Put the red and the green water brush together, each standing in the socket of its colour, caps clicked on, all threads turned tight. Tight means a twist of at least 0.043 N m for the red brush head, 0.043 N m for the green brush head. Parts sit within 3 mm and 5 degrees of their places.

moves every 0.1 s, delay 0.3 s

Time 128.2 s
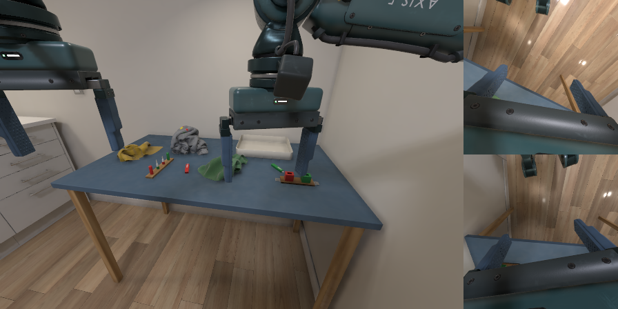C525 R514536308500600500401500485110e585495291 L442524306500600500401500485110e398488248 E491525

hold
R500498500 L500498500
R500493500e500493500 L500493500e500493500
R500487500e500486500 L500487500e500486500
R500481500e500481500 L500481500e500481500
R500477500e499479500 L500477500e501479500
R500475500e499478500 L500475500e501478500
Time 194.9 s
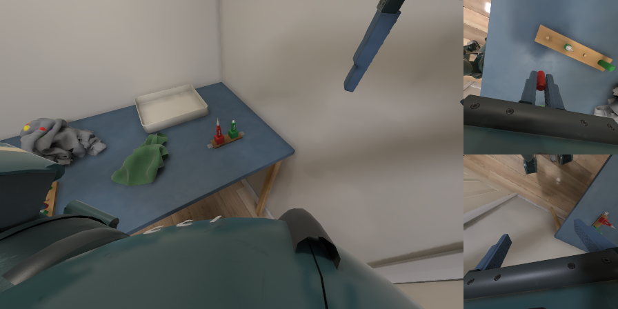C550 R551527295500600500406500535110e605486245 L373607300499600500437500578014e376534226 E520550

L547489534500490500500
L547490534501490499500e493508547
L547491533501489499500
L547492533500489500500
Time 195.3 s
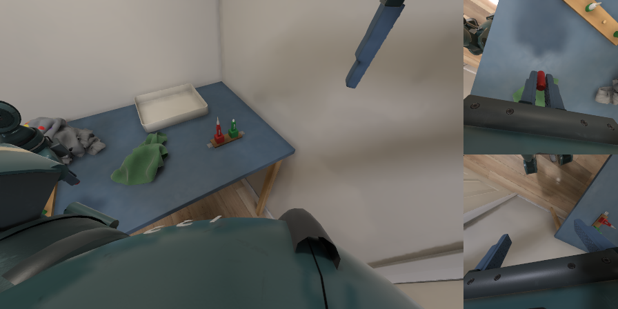C550 R551526295500600500406500535110e605486245 L393600314499600499426500567014e372533241 E520550

L547493533500490500500
L547493533501490500500
L548494533501489500500
L547496533500490499500
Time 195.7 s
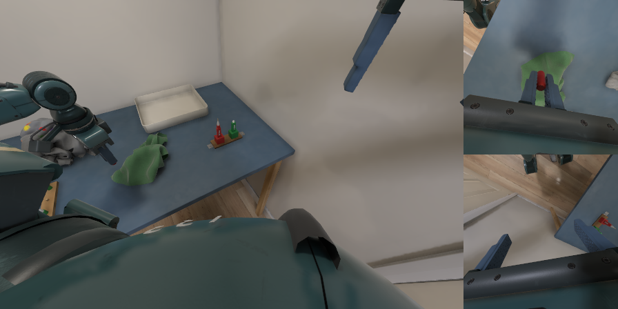C550 R551527295500600500406500535110e606486245 L414597328499600499416500554014e370536264 E520550

L548496533500490499500
L547496533501490500500
L547497533501490500500e534500548
L547498533501489500500e537498544
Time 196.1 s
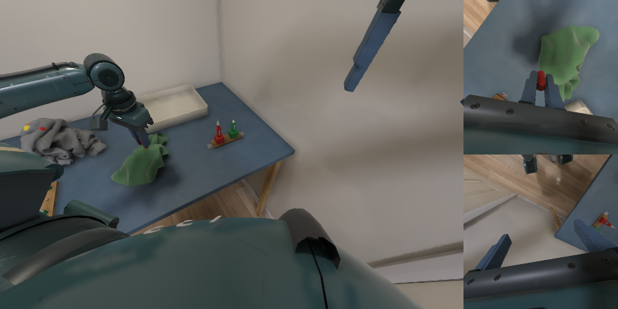C550 R551527295500600500406500535110e606486245 L435594342500600499409500541014e378538290 E520550

L547498533501489500500e540498540
L547499533501490500500
L548499533501490500500
L547500533501489500500
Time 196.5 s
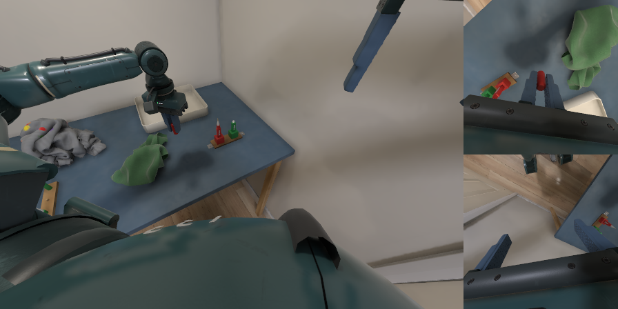C550 R551527295500600500406500535110e606486245 L456593357500600500403500525014e393538311 E520550

L544501531501489500500
L539502528501490499500
L528502520501492499500
L517503512500494500500
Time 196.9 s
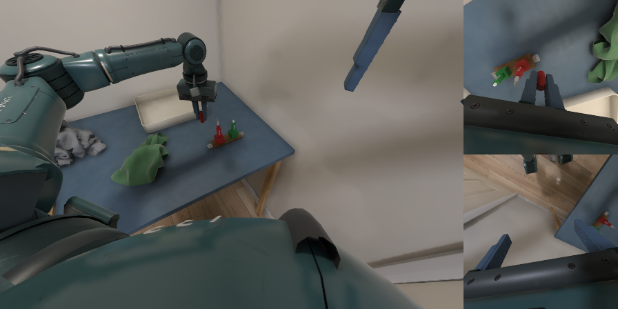C550 R551527295500600500406500535110e605486245 L475592369499600500401499511014e414538326 E520550

L507502506
hold
hold
hold
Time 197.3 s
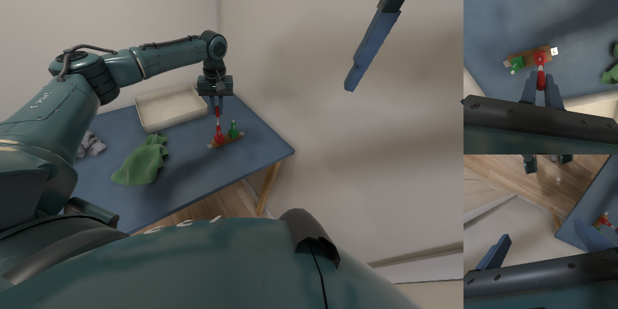C550 R551527295500600500406500535110e605486245 L488593378500600500400500498014e429539332 E520550

L498506501
L497513502e498502499
L498520502
L499522501
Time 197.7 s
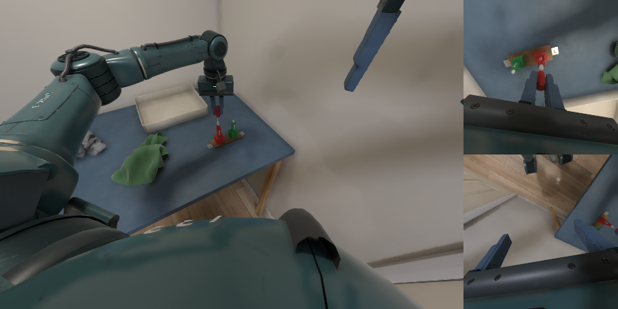C550 R551527295500600500406500535110e606486245 L488593379500600500400500498014e430539332 E520550

L500519500
L500512500
hold
hold
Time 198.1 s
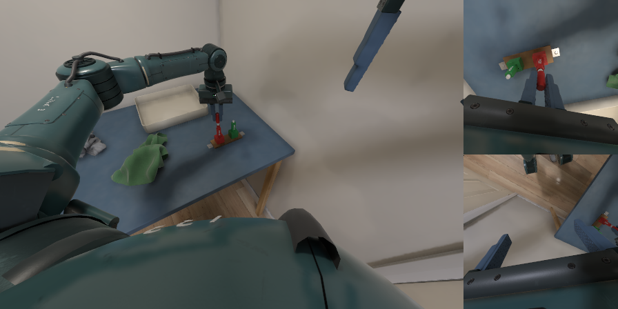C550 R551527295500600500406500535110e605486245 L487602379500600499400500498014e430542332 E520550

hold
L500501500500500500512
hold
hold
hold
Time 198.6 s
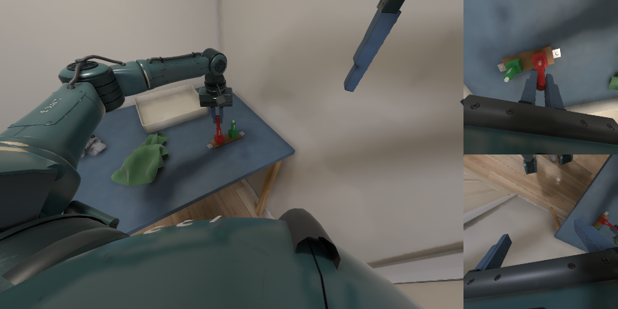C550 R551527295500600500406500535110e605486245 L488604379500600500400500498014e430543332 E520550

L500499500
L500496500
L500491500
L500484500
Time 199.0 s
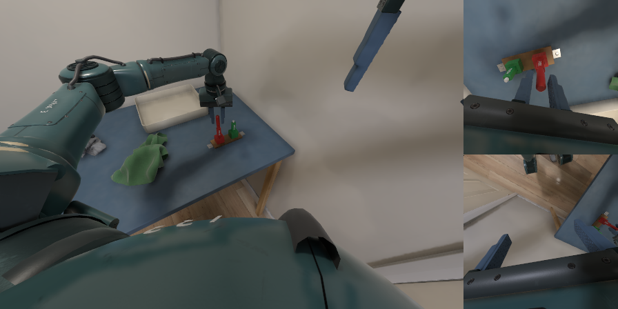C550 R551527295500600500406500535110e606486245 L488604379500600500400500498026e430544332 E520550

L500479500
L500482500
L500488500
L500494500
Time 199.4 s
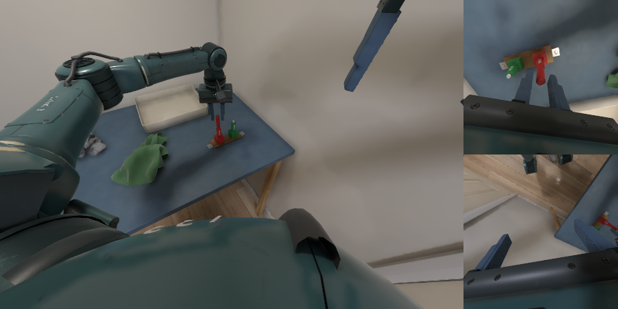C550 R551527295500600500406500535110e606486245 L488599379500600500400500498026e430542332 E520550

hold
hold
L500501500500500500474
hold
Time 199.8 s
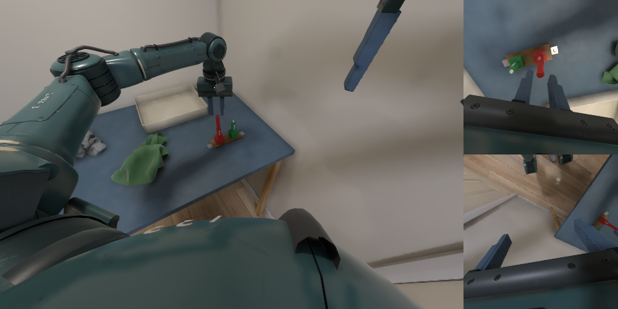C550 R551527295500600500406500535110e606486245 L487594379500600500400500498026e429540332 E520550

L500500500
hold
hold
hold
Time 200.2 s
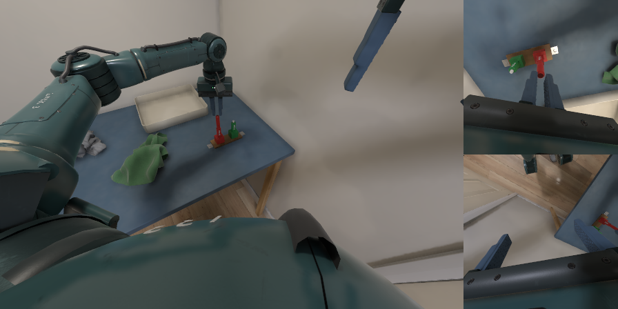C550 R551527295500600500406500535110e606486245 L488595379500600500400500498009e430540332 E520550

L500501500
L500503500
L500505500
L500507500
L500507500
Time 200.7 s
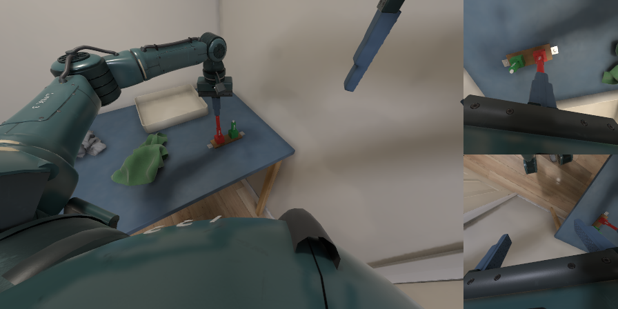C550 R551527295500600500406500535110e606486245 L488594379500600500400500498000e430540332 E520550

hold
hold
hold
L499508500
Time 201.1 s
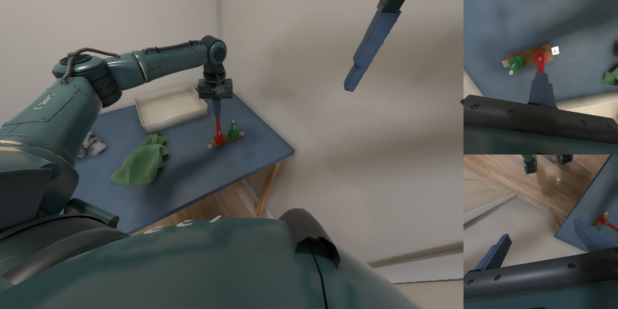C550 R551527295500600500406500535110e605486245 L488596380500600500400500498000e430541332 E520550

L499512499
L499515499
L498517500
L498518500
hold
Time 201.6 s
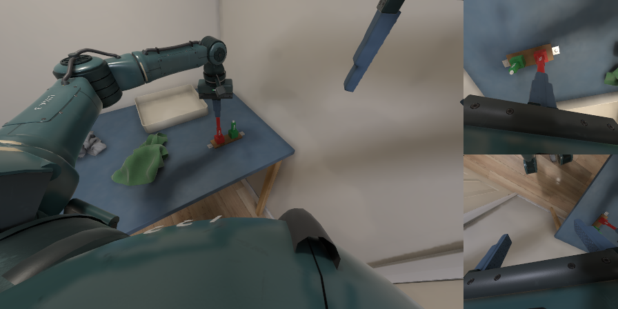C550 R551527295500600501406500535110e606486246 L488596380500600501400501498000e430541332 E520550

hold
L498511499e500500500
L496504498499499501500
L485497492499497501500
L472491484499494500528
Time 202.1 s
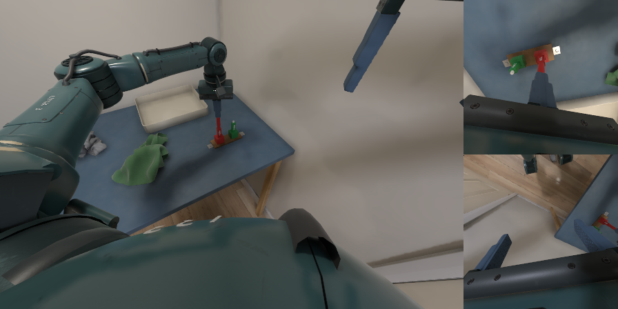C550 R551527295500600501406500535110e606486246 L488597380501600501400501498000e430541332 E520550

L461492477500492500500
L454497473500491500500
L451501471499492500500
L451501471499492500500
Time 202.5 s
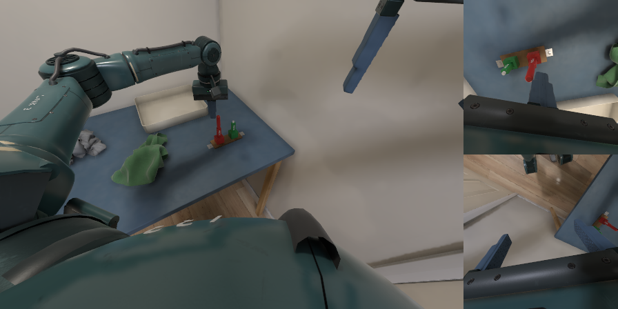C550 R551528295500600500406500535110e606486245 L482595376500600500400500493003e422540329 E520550

L451502471500492500500
L451502471500492500500
L451503471499492500500
L451503471499493501500
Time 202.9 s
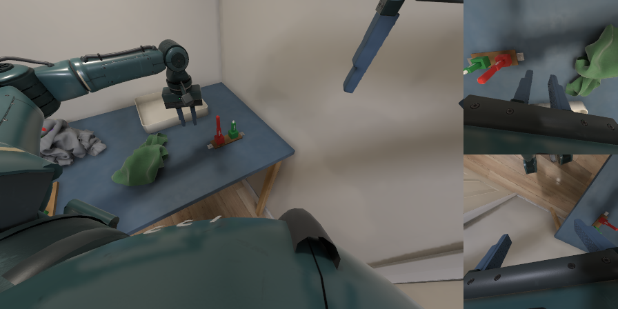C550 R551527295500600500406500535110e606486245 L461595364500600500402500481028e401540318 E520550

L451503471499493501500
L451504471499492500500
L452505471499492500500
L452505471500493500500e481498451
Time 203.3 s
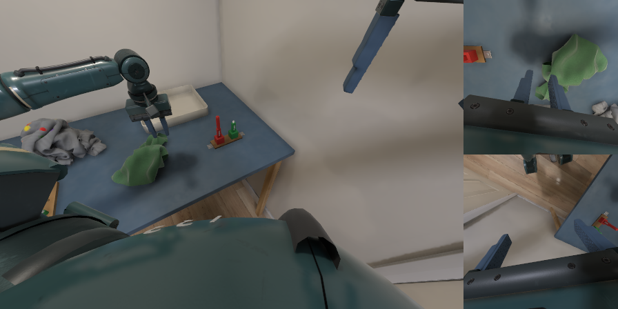C550 R551527295500600500406500535110e606486245 L439596351500600500405500469028e384539300 E520550

L452505471500493500500e485499450
L451505471499492501500e489498451
L451505471499492501500e493497452
L452506471500493500500
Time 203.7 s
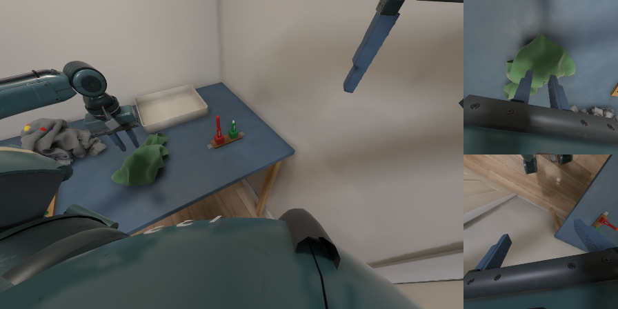C550 R551527295500600500406500535110e606486245 L418597339500600500409500459028e373536279 E520550

L452507471500493500500
L451508471500492501500
L451509471499492501500
L452509471499493501500e505499469
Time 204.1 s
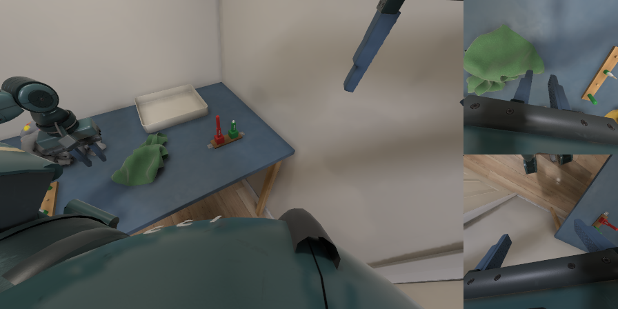C550 R551527295500600500406500535110e606486245 L399600328500600499414499449028e370536257 E520550

L452511471500492501500e506501471
L454513472500492500500e505502478
Re500500500 L458516474500492500500e504503484
L463519478500493501500e503502490
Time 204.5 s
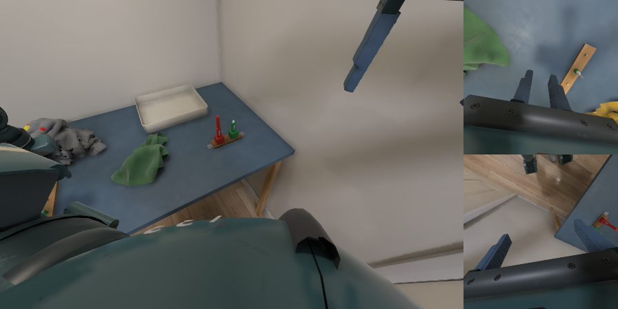C550 R551527295500600500406500535110e606486245 L375604314499600499421499439028e372534241 E520550

L475518485500495501500e501505496
L488513493500497501500
L496508498
hold
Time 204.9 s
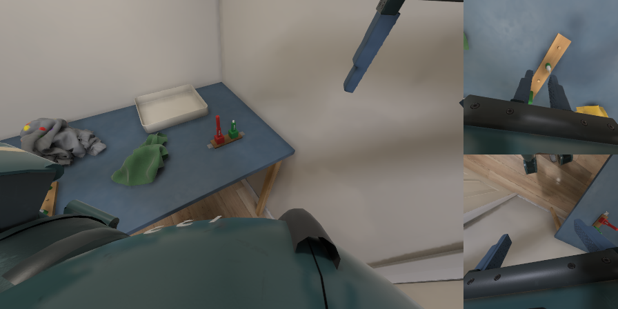C550 R551527295500600500406500535110e606486245 L356611303500600499429499430028e373534233 E520550

L500500500
hold
L500501500
L501507500
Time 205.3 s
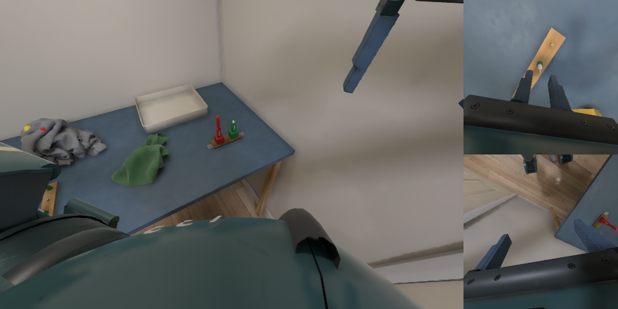C550 R551527295500600500406500535110e606486245 L353615301499600499431499428028e373536233 E520550

L501515500500500499500
L500525500
L500532501501500499500
L500527501
L500518500
